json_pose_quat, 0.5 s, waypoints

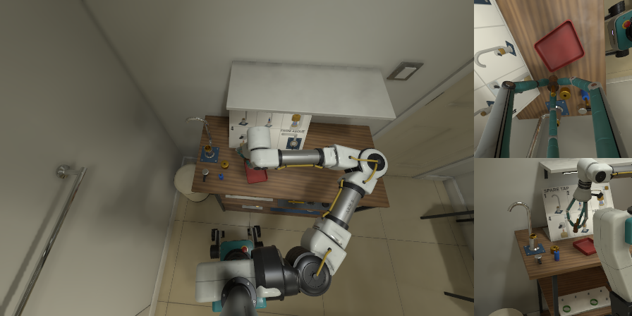R 515 -81 138, 21 7 -98, -56 83 -6, 20, tips 0 -16 199, 14 9 199, -14 8 199. Camera 155 -11 946, 41 -2 -91, -7 -100 0
{"arm": {"position": [0.515, -0.081, 0.138], "rotation": [0.110, -0.295, 0.949, 0.003], "gripper": 0.020, "thumb": [0.000, -0.016, 0.199], "index": [0.014, 0.009, 0.199], "middle": [-0.014, 0.008, 0.199]}}

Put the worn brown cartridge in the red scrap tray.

{"arm": {"position": [0.490, -0.132, 0.093], "rotation": [-0.001, -0.274, 0.962, 0.002], "gripper": 0.005, "thumb": [0.000, -0.006, 0.196], "index": [0.000, 0.001, 0.194], "middle": [0.000, 0.001, 0.194]}}
